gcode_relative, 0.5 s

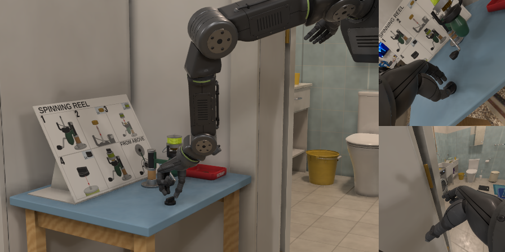R 491 -103 460, 59 47 -66, 64 -77 2, 81, tips 13 -10 103, 18 89 104, 3 90 105, -11 90 102, -24 88 86. L 390 478 35, 9 6 -99, -91 -39 -10, 19, tips 13 -24 105, 20 -56 105, 5 -56 105, -8 -34 56, -18 -33 50. Base. Camera -831 1138 437, 85 -50 -16, -51 -86 0

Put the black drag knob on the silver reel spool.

T1 G91 G1 X0.0 Y0.1 Z0.0
T2 G91 G1 X1.5 Y0.7 Z-8.0 A-0.9 B0.8 C-0.4 S3.1
T2 M100 (thumb) 0.7 -7.3 -1.9
T2 M100 (index) -0.5 3.8 -0.5
T2 M100 (middle) 0.0 3.7 -1.0
T2 M100 (ring) 0.3 0.0 -1.7
